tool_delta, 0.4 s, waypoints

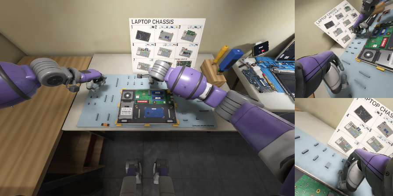R 21 484 395, -7 100 -1, 0 1 100, 13, tips 17 27 106, 18 67 108, 6 43 74, -10 40 66. L -250 428 313, 0 100 0, -50 0 -87, 5, tips 18 -32 106, 18 -62 108, 7 -43 74, -10 -40 66. Base. Head 0 60. Camera 512, 0 87 50, 100 0 0

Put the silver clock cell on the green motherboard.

R500501518499501500501t500500500i499500500m500500500r500500500 L500500500500500500499t500500500i500500500m500500500r500501499 B500500500 E500500
